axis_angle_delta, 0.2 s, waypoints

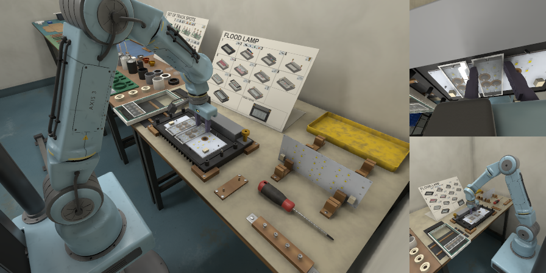R 489 60 51, 0 0 -100, 0 -100 0, 43. Base. Camera 99 -479 499, 48 63 -61, 78 -63 -3

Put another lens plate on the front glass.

position: 0.1 -0.2 -0.4; rotation: -0.61 0.15 0.78 0.3; gripper: 4.2
base: 0.0 0.1 0.0
